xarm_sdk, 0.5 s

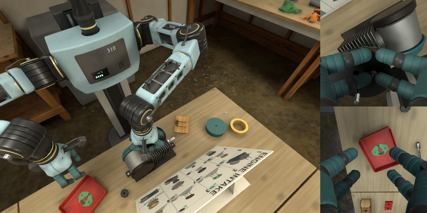R 411 -266 216, 0 0 -100, 100 0 0, 41, tips 18 -29 131, 19 29 131, -19 28 131, -19 -29 131. L 462 -25 178, 0 0 -100, -47 -88 0, 3, tips 19 10 109, 19 -10 109, -19 -10 109, -19 10 109. Base. Camera 706 -87 723, -54 28 -79, 54 84 -7
right.set_servo_cartesian([410.9, -265.8, 216.4, 180.0, -0.2, 90.0])
right.set_gripper_position(315)
right.move_thumb(18.3, -28.7, 131.2)
right.move_index(18.6, 28.9, 131.0)
right.move_middle(-18.6, 28.4, 131.0)
right.move_ring(-18.6, -28.7, 130.8)
left.set_servo_cartesian([462.4, -25.1, 177.5, -179.8, 0.1, -28.2])
left.set_gripper_position(26)
left.move_thumb(18.6, 9.6, 108.9)
left.move_index(18.6, -10.0, 109.0)
left.move_middle(-18.6, -10.1, 109.2)
left.move_ring(-18.6, 10.0, 109.2)
base.move(0.0, 0.0, 0.0)

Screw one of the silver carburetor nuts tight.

right.set_servo_cartesian([410.9, -265.8, 216.4, 180.0, -0.1, 90.0])
right.set_gripper_position(318)
right.move_thumb(18.3, -29.0, 131.2)
right.move_index(18.6, 28.7, 131.1)
right.move_middle(-18.6, 28.6, 130.8)
right.move_ring(-18.6, -28.8, 130.6)
left.set_servo_cartesian([455.3, -32.2, 177.6, -179.9, 0.0, -58.9])
left.set_gripper_position(0)
left.move_thumb(18.6, 4.9, 106.5)
left.move_index(18.6, -3.4, 105.6)
left.move_middle(-18.6, -3.6, 106.0)
left.move_ring(-18.6, 3.3, 105.9)
